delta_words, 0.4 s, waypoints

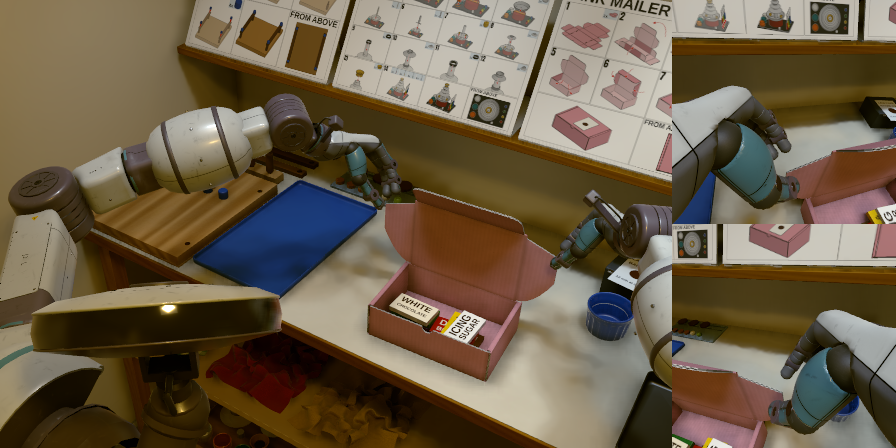R 408 813 1076, -49 82 30, 52 -1 86, 19, tips 21 30 153, 22 86 155, 9 55 92. L 97 812 1269, 49 82 -30, -52 0 -86, 34, tips 21 -31 153, 30 -85 154, 6 -86 154. Base. Camera 1852, 0 57 82, 100 0 0

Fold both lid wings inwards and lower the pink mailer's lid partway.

R left 16 down 25 away 7 tipaway 1 tipright 1 close 10t500506501i502490500m500500500 L right 11 down 25 near 12 tipaway 1 ccw 1 close 11t500494500i500506500m500506500 B500500500
